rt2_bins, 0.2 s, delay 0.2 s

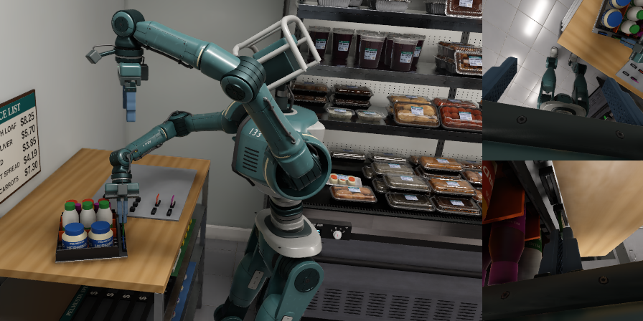R 481 -168 64, 2 52 -85, -100 2 -1, 3. L 481 124 520, 0 0 -100, 0 -100 0, 110. Base. Camera 573 1338 850, -29 -89 -35, -96 28 7

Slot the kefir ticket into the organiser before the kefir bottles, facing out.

0 129 130 125 117 130 128 255 128 128 128 128 128 128 0 128 128 128
